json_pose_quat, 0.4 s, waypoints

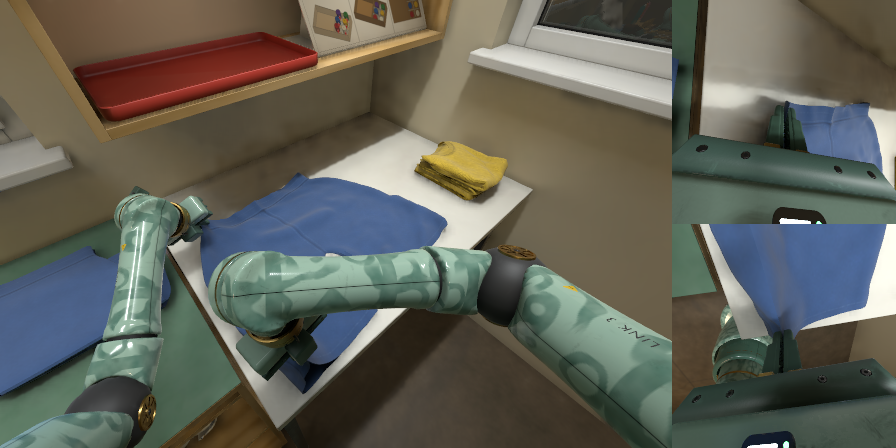R 342 57 854, 6 -12 -99, 73 -67 13, 2. L 662 325 816, 67 1 -74, 47 -78 41, 4. Base. Head 0 46. Camera 169 0 1321, 70 0 -72, 0 -100 0
{"right": {"position": [0.342, 0.057, 0.854], "rotation": [0.068, 0.913, 0.402, 0.005], "gripper": 0.002}, "left": {"position": [0.662, 0.325, 0.816], "rotation": [0.112, 0.880, 0.311, 0.341], "gripper": 0.004}, "base": [0.000, 0.000, 0.000], "head": [0.000, 0.800]}

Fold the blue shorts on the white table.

{"right": {"position": [0.366, 0.035, 0.890], "rotation": [0.083, 0.914, 0.397, 0.021], "gripper": 0.000}, "left": {"position": [0.669, 0.318, 0.828], "rotation": [0.067, 0.882, 0.316, 0.344], "gripper": 0.006}}
